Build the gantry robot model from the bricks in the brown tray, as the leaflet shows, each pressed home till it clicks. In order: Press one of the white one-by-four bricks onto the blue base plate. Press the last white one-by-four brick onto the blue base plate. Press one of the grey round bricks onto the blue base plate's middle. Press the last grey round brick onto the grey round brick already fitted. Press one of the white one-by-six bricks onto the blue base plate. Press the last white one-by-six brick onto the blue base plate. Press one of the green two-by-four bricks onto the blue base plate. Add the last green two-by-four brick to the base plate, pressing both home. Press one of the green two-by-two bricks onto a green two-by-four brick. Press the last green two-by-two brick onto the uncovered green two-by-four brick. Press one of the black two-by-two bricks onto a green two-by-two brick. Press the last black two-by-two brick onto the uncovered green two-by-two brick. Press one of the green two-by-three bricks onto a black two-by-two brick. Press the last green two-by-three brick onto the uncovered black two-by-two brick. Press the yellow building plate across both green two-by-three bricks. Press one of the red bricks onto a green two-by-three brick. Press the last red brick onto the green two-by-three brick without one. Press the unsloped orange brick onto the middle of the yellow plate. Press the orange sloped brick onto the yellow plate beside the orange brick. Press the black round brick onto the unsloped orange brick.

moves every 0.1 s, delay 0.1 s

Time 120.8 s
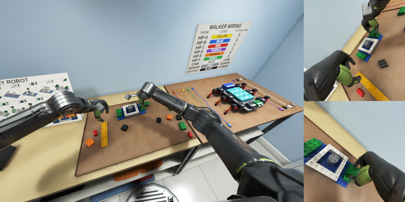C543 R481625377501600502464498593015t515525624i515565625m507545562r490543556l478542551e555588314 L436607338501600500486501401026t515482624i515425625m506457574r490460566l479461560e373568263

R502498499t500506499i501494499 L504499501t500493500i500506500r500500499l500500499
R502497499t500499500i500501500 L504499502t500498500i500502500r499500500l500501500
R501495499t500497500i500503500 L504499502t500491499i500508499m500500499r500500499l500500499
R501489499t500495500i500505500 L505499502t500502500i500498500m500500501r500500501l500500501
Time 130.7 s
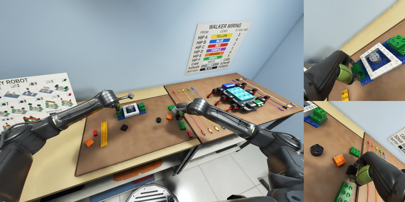C543 R542631355499600501485499599015t515526624i515567625m507545562r490543556l478542551e609588285 L445624362499600500534501406013t515472624i515431625m507456563r490457556l478458551e395578287

R497492500 Lt500489497i501511497
R492483502 L500498499t500501500i500501500
R482474504500498500500 Lt500502500i500498500
R474469507500497499500 L499496499t500504500i500496500
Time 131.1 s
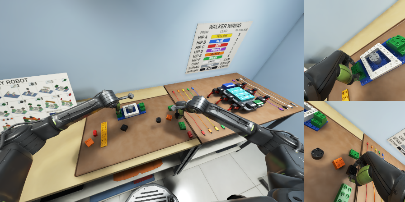C543 R540627356499600501485499599015t515526624i515567625m507545562r490543556l478542551e608588287 L445623362499600500534501406016t515474624i515430625m507456563r490457556l478458551e395578287

R464470511500497499500 L499491499t500504500i500496500
R456476514500496500500 L499485497t500503500
R450484516500495500500 L496479488500504500500t500504500i500500501m500501505r500502503l500500502
R447489517500495500500e454497530 L491475476500509499500t500505500i500499500m500502507r500502506l501502505
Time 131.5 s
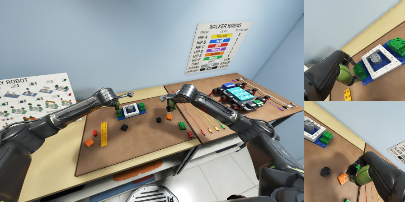C543 R524616361499600500480500598015t515526624i515567625m507545562r490543556l478542551e596587299 L445619361499600500533501406022t515477624i515426625m507456563r490457556l478458551e395577287

R444493517501496500500e452496527 L485475464500514499500i500499500m500501507r500502506l500501503
R445496517501496500500e451496523 L483478457500517499500i500498500m500500506r500500503l501502505
R447499516501495500500e452496518 L485483460499516499500r500500502
R451500516501495500500 L489487468499513499500m500499503r500500502
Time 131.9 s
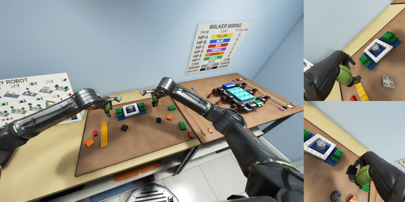C543 R501614369500600500473500596015t515526624i515567625m507545562r490543556l478542551e576586310 L439610346500600501513501401026t515482624i515425625m507457572r490459562l479460557e382572276

R458502515501496500500 L494492480499509499500l500500502
R467505512 L497497490r500500502
R478507508501499501500 L499498494500502500500r500500502
R489508504501499501500 L500498495500502500500r500500502
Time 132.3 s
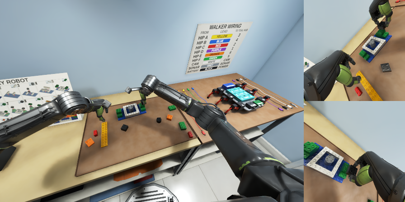C543 R483616375501600500468500595015t515526624i515567625m507545562r490543556l478542551e558584315 L436607338501600500502500400027t515482624i515424626m507456574r490460564l479461559e376569267

R496505501 L501498496
L501499498
hold
hold
hold
